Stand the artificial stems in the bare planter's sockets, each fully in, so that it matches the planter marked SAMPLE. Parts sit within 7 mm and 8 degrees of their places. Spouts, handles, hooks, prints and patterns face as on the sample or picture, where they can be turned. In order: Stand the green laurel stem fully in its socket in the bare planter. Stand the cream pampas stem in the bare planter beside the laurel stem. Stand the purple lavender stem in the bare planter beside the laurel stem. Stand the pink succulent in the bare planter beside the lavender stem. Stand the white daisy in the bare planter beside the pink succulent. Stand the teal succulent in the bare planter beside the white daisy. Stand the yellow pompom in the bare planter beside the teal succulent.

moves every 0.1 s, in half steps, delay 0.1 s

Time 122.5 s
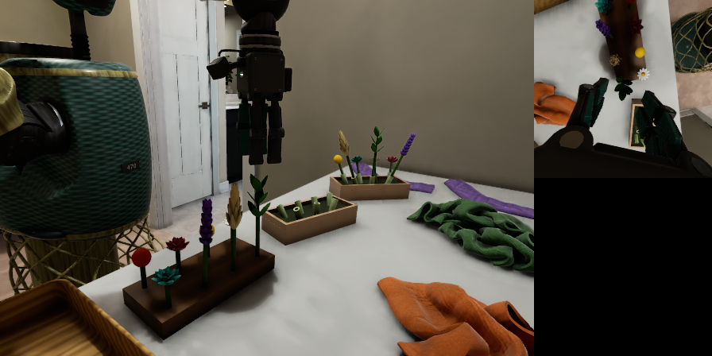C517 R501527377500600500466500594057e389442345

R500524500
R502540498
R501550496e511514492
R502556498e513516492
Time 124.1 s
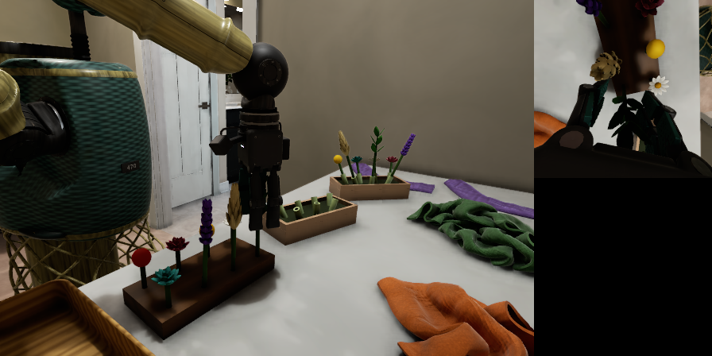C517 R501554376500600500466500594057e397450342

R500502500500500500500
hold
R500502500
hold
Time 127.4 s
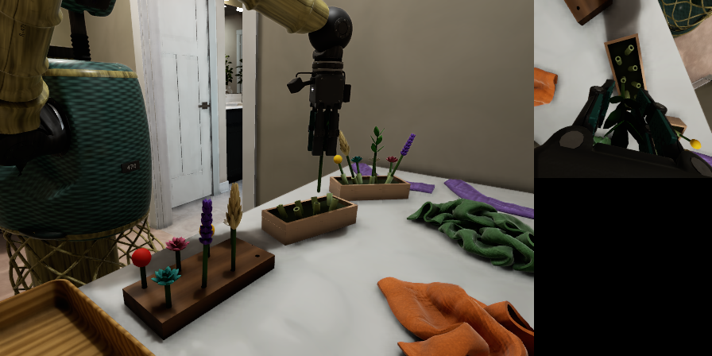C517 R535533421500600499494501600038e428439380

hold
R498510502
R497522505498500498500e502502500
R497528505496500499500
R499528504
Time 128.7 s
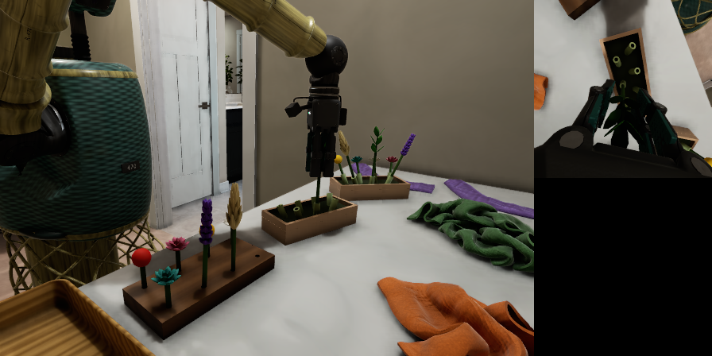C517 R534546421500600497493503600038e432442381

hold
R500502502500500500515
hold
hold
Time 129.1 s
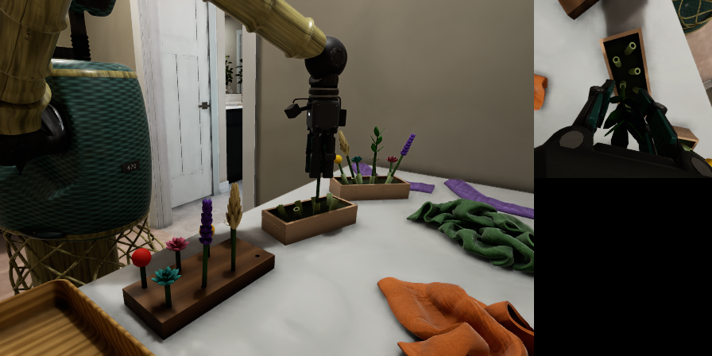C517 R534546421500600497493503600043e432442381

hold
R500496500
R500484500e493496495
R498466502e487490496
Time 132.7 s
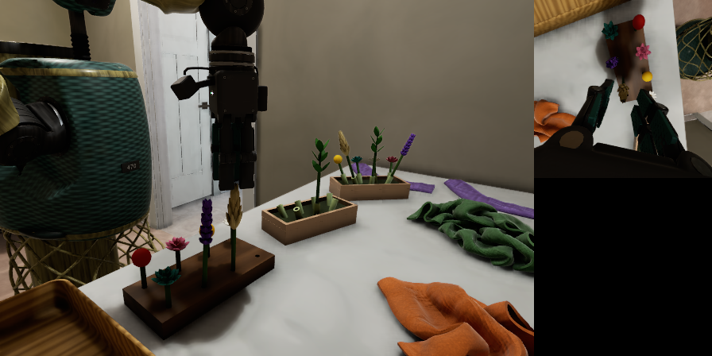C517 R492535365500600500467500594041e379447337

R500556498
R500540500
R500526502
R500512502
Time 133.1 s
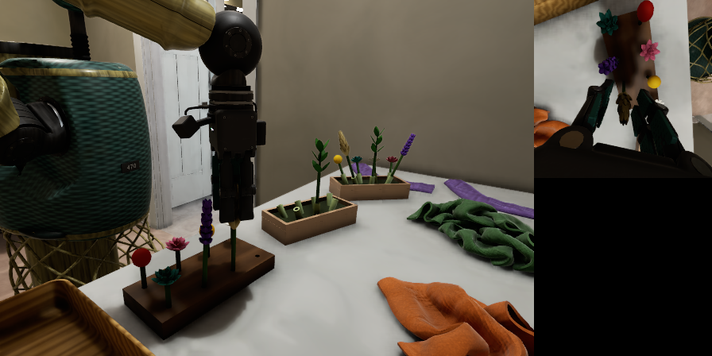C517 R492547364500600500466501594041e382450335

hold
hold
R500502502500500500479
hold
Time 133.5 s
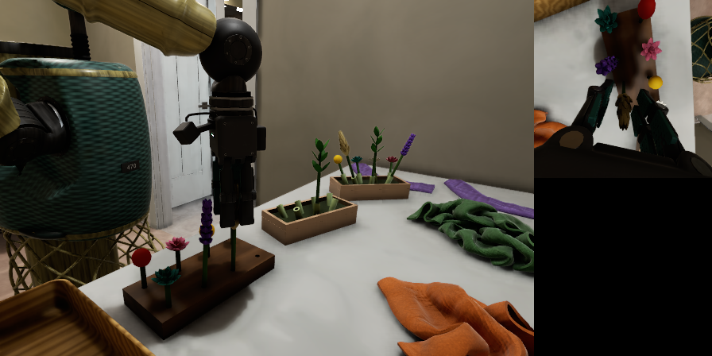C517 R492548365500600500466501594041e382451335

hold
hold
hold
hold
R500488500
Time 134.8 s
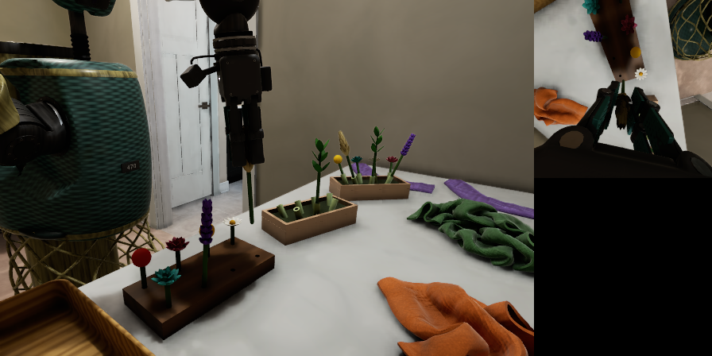C517 R497526379512599507476496597023e378444340

R542488594519518480500e517488517
R545510587519516482500e523492516
R540528574517514485500e529496513
R529532547512510488500e523500506
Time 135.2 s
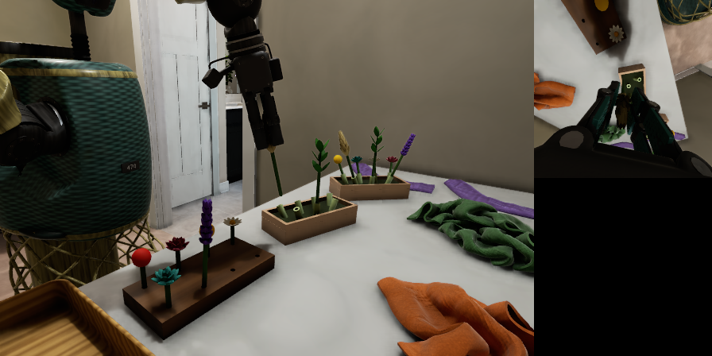C517 R506525398526595517488486598023e382441344

R517528523507506493500
R506518511
hold
R502502500502500500500
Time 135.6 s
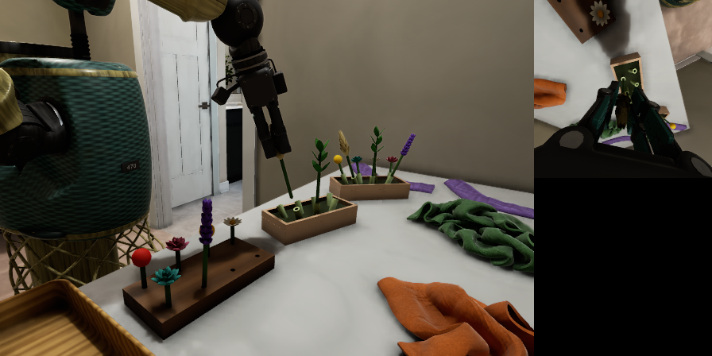C517 R509529403531593520491482598023e386441345

hold
R500504500
R503514504500500498500
R507522505
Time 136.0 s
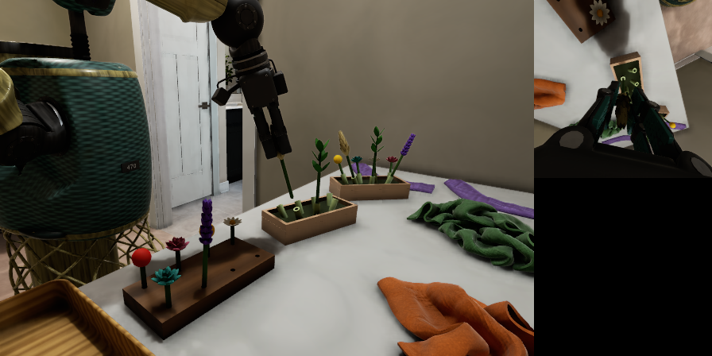C517 R509530403531593521491481598023e386442344

R509528504
R511530504
R507524505500500498500
R505520505
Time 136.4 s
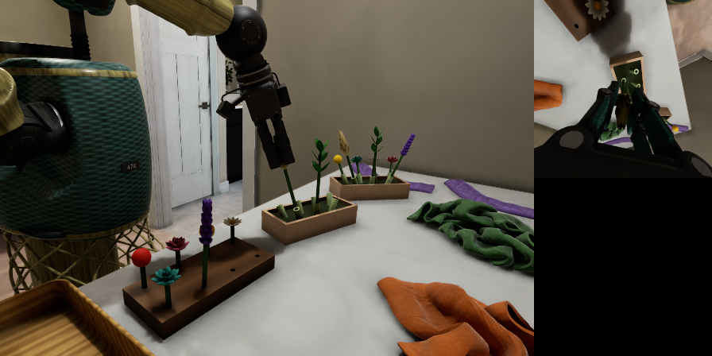C517 R511535404532593521491481598023e389442345

R507524507
R510530508
R509528506e514508499
R505518503
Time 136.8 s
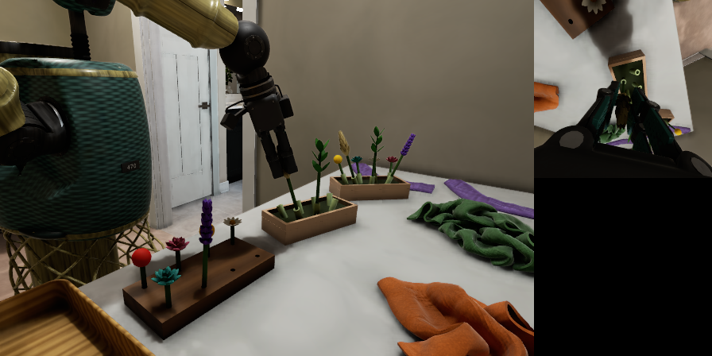C517 R513541406532592521491481598023e393442346

R502508502
hold
R500502502
hold
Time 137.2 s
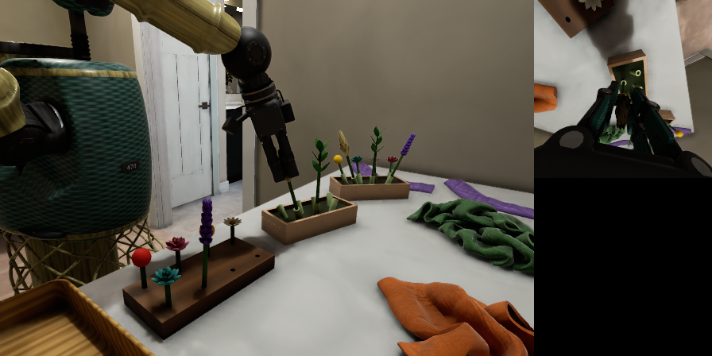C517 R513542406532592521491481598023e394444346

R500502500500500500513
hold
hold
hold
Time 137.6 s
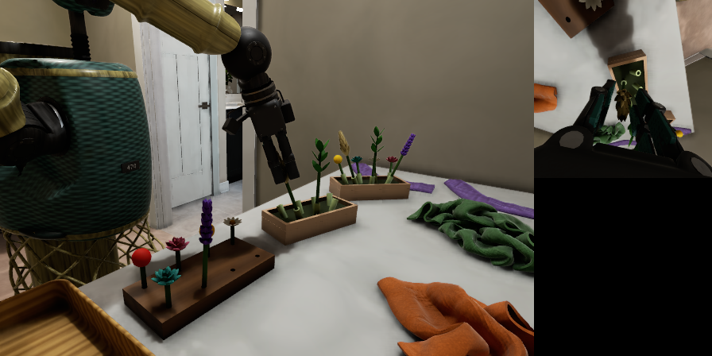C517 R513542406532592521491481598036e394444346

R498500502
R496490499
R491476496
R484458491
R479442486
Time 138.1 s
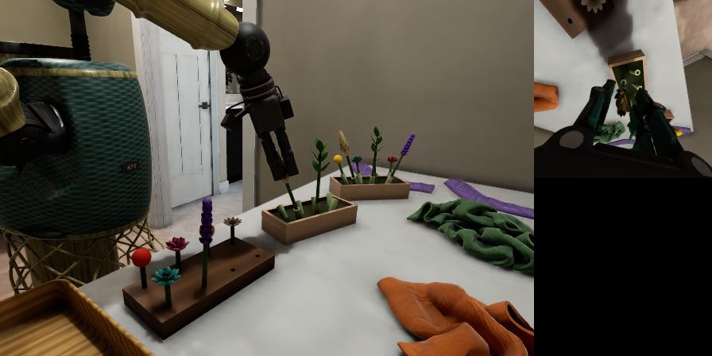C517 R512539405532592521491481598036e392443346

R474436482500500502500e449492489
R469436475499500504500e449496487
R463446452495500507500e446498484
R455460431494500511500e444502482
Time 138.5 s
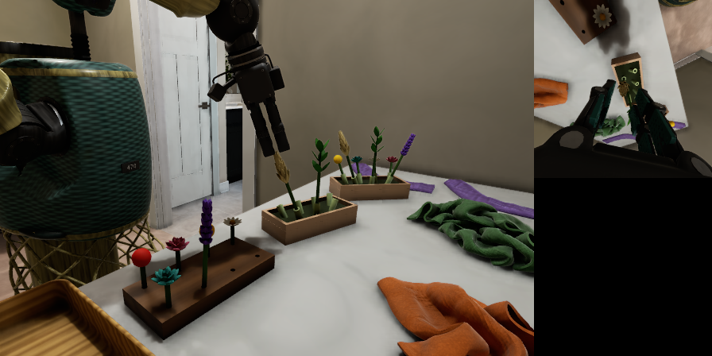C517 R507526401531593520491482598036e382441343

R450476418492500514500e448506481
R449490410489500516500e452510482
R450500406489500516500e461510485
R452506405489498518500e467508488
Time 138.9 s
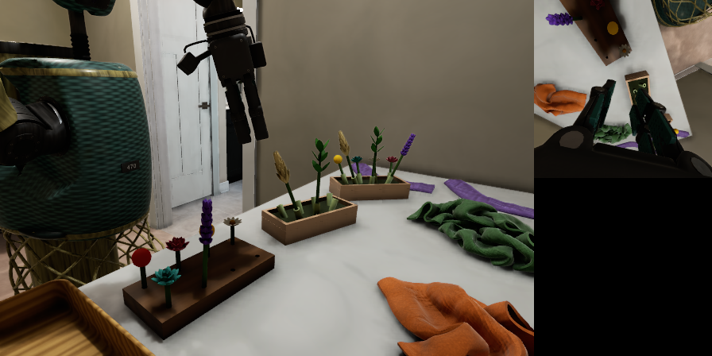C517 R496519383523596515492487599036e370443339

R454518405488498521500e478508490
R456530408486500521500e486508492
R463544419485500519500e495506493
R468552439487500519500e505504495
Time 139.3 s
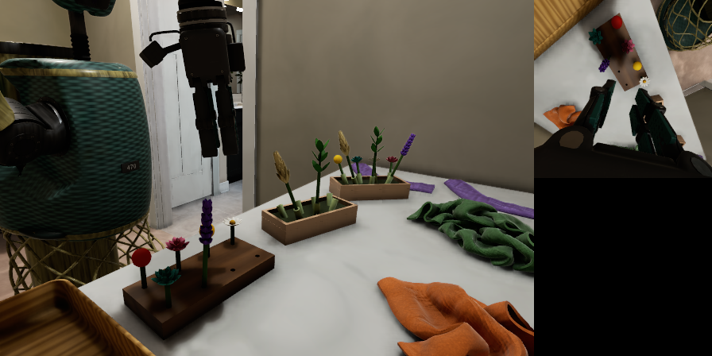C517 R486522363509599507493494600036e364446335

R481546463490500514500
R493534483
R497520496496500503500
R498508500
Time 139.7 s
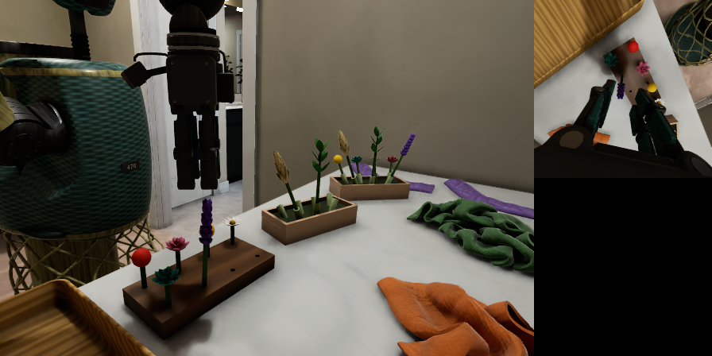C517 R482531353500600501493499600036e365448334

hold
hold
R502516500
R502532500
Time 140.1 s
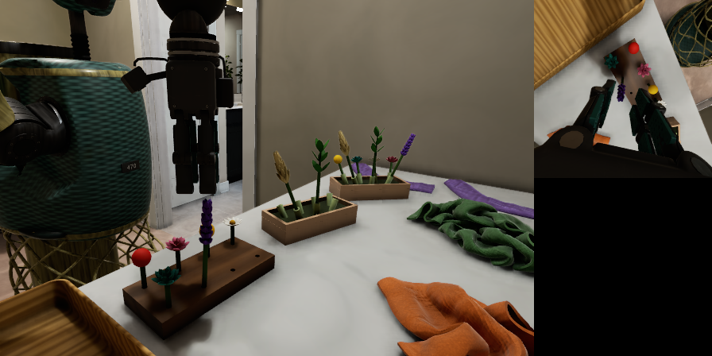C517 R481532353500600500493500600036e366447334

R502550500
R500560500e512516490
R500560500e512518488
R500556500e512514490
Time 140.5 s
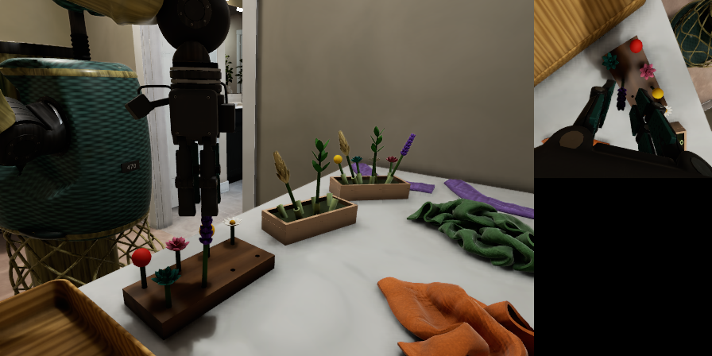C517 R482539353500600500493500600036e368450333

R500540500
R500526502
R498514502
hold
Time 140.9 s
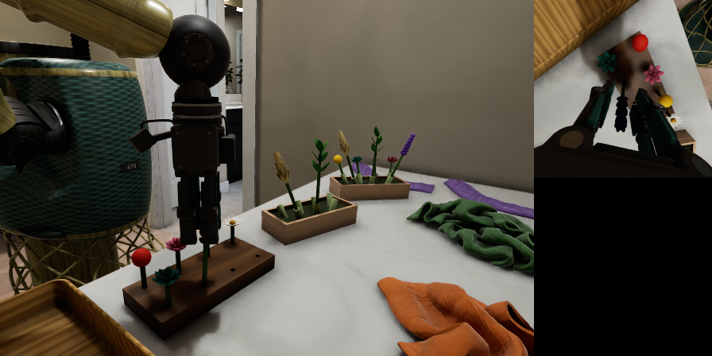C517 R482550353500600500493500600036e371452331

hold
R500500500500500500478
hold
hold
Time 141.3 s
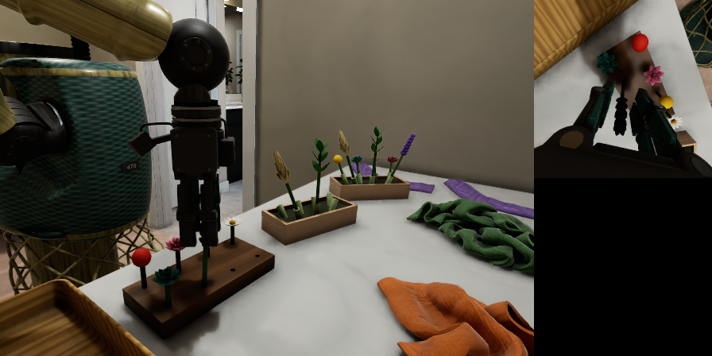C517 R481551353500600500493500600036e371452331

R500502502
hold
hold
R500490502
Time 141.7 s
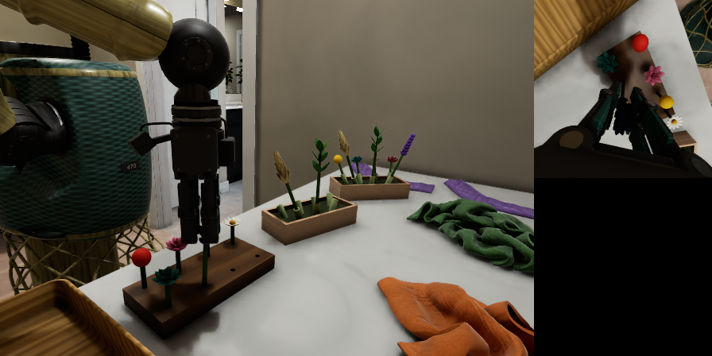C517 R481551353500600500493500600019e371452331

R500476502
R503460504
R506450509e492486512
R523446526e510480519
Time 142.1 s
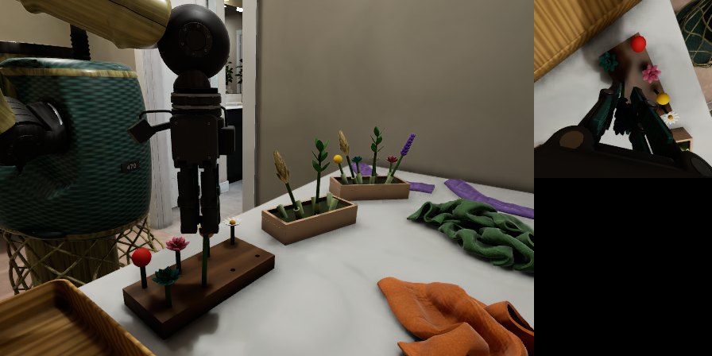C517 R482547353500600500493500600019e370450332

R543448543e534472530
R560454558e554468539
R567460567e565472543
R569468566e567476544
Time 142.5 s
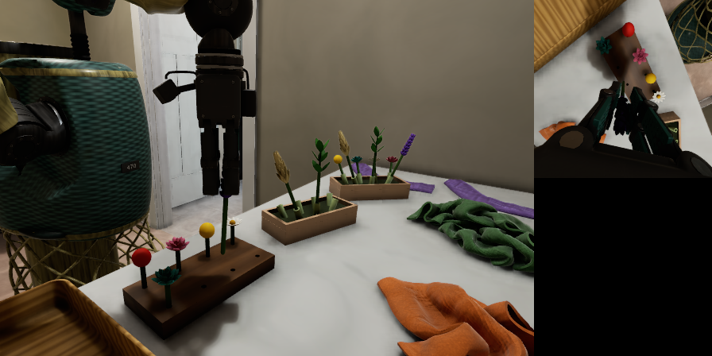C517 R490534362500600500493500600019e377445338

R573472564e570480546
R575474565e572484546
R576476567e574486547
R576480567e572490550
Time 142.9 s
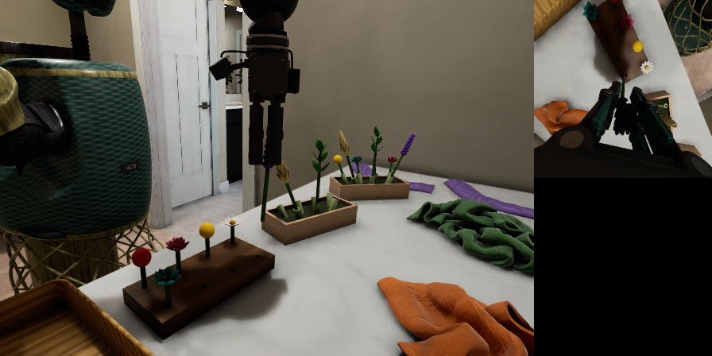C517 R506527376499600500493500600019e393441349

R575482565500500500500e573494554
R577484565498502502500e576496559
R577486565496504503500e581498564
R576488569495506505500e583502572
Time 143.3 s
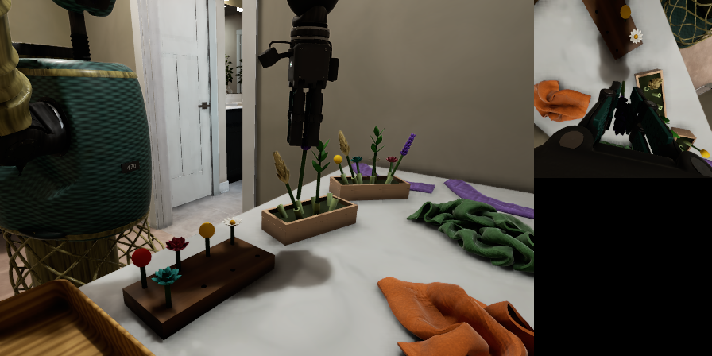C517 R523522391498600499493501600019e410439361

R574490570493508507500e586508578
R574494572491508508500e587514584
R572500570492508510500
R571504574492510510500
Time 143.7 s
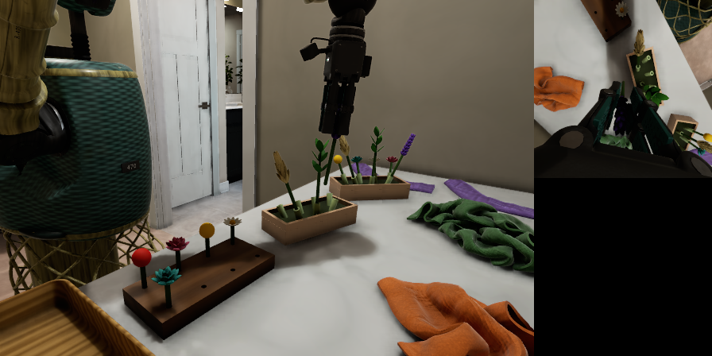C517 R537519405493600495498504600019e430442378

R567510575490512510500
R562518580486514513500
R553528580485514515500e582556601
R538542572485514515500
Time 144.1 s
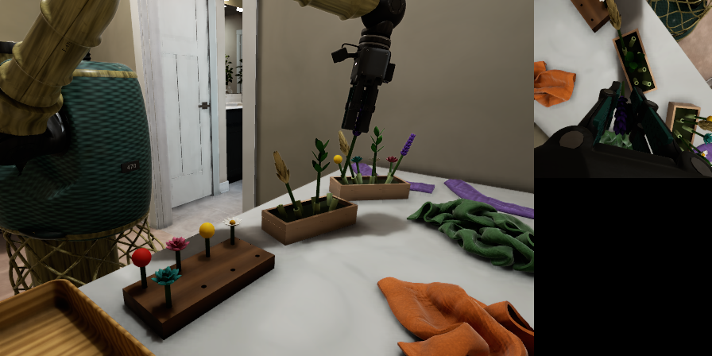C517 R554521424482598488507514599019e449450401

R521550557485514515500
R505544536488510510500
R497530515493506505500
R494516501
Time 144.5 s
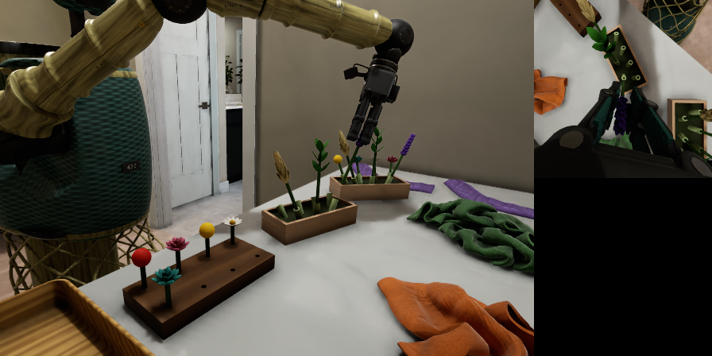C517 R560530437470593480514526596019e461461417

R498506498
hold
hold
R495510497498500500500
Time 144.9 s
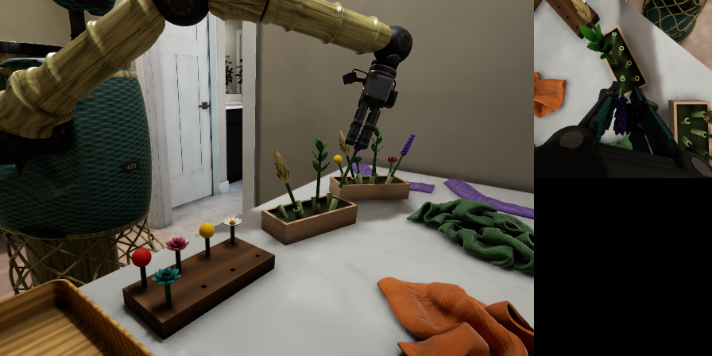C517 R559532437469593479515526595019e462462418

R493522493
R491528494
R491530494
R491524494
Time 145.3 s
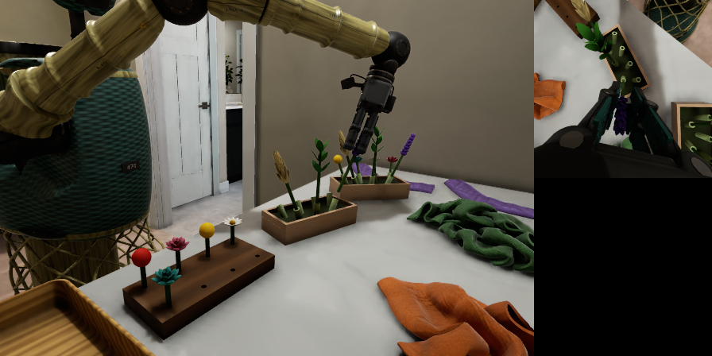C517 R558535436469592478515527595019e462461417

R493520495
R493522495e498500488
R491530496e497502486
R491526496e498500490
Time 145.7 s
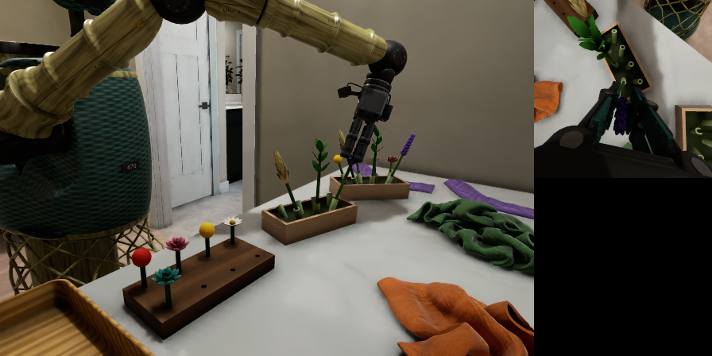C517 R556540435469593478515527595019e461461415

R493518495
R495514497
hold
hold
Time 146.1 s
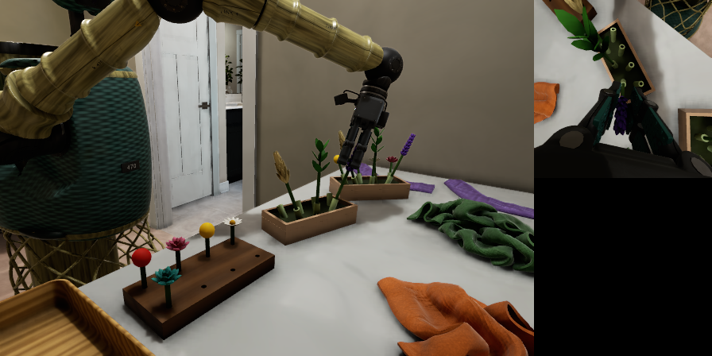C517 R555544434469593478515527595019e461461413

R500508498500500502512
hold
R500506498500500500500
hold
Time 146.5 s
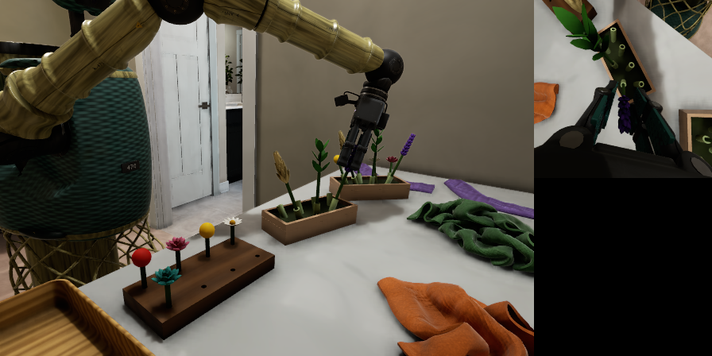C517 R555545434468592478515528595031e461462413

R501490504
R505478507
R512460510
R517444513
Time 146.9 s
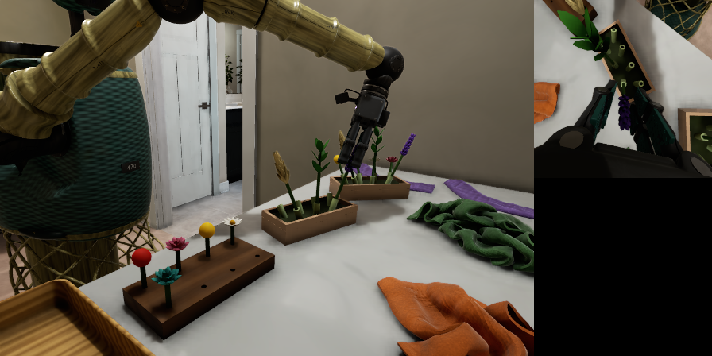C517 R555542435469592478515528595031e461461414

R519438515500502498500
R514444512501504494500e496490511
R495446497504506489500e472464483
R467446474509512482500e438428451
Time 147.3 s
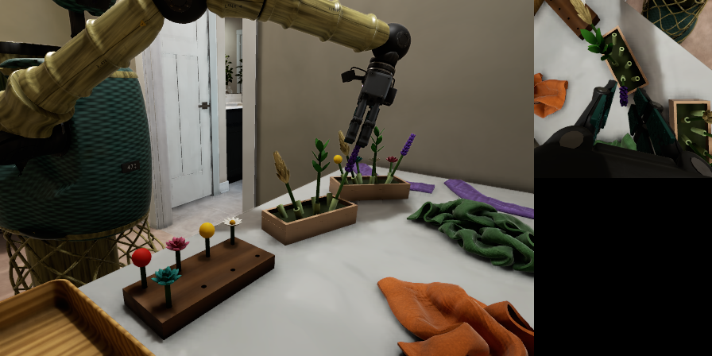C517 R559529438470593479517527595031e461460418

R443448458510516476520e411410427
R427460445512516475500
R419478436510514480500
R416490432509512484500
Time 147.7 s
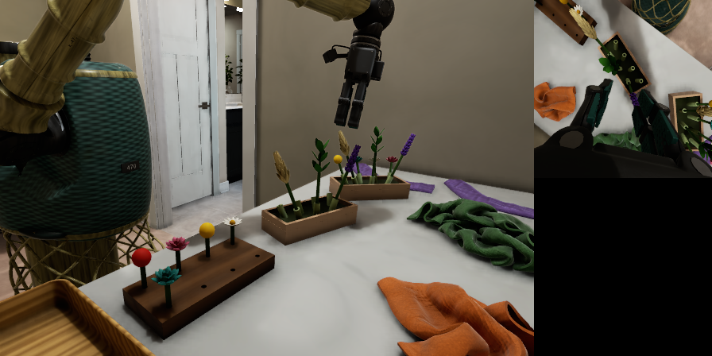C517 R548519429484598488530517594052e443443403

R418500434510510488500e401454415
R418508434508510488500e403466416
R418514430506508491500e405474424
R416514432507506493500e406480432
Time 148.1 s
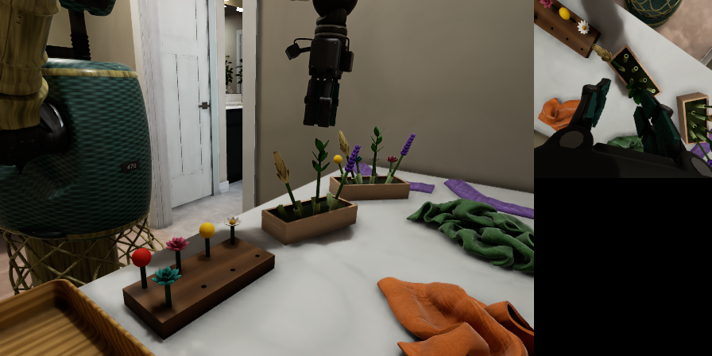C517 R530518414495600495539506592051e421431385

R418518434505506495500e411486437
R420524433e418492442
R420526433502502500500e421498448
R421526435500500500500e422500452
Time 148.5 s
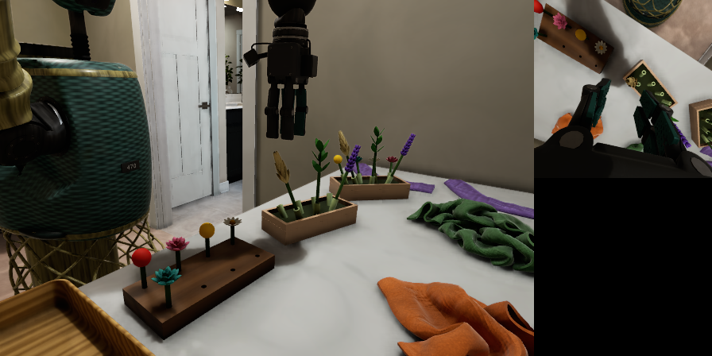C517 R512522398500600499543501590051e401428370

R419530436e424504453
R421534435e424506455
R421536437e427510457
R421538437e427514459
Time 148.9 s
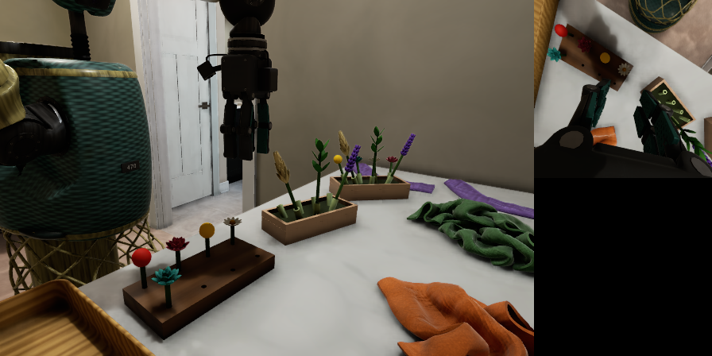C517 R494528383500600499543500590051e384430358

R424546439e430518460
R426552443e434520461
R434560449e447522465
R448568461e466522472
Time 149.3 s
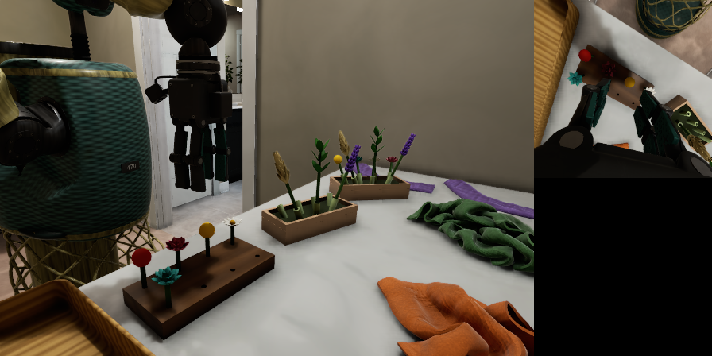C517 R477538369500600499543500590051e368434348

R467564476
R484548489
R496528499
hold
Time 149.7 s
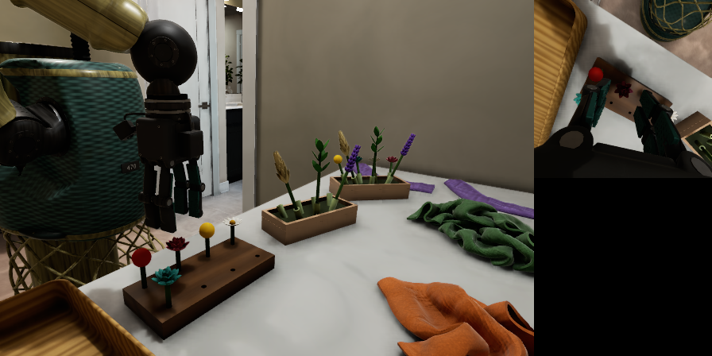C517 R469551363500600499543501590051e364438343

hold
R500500500
hold
R500508502
R500522502
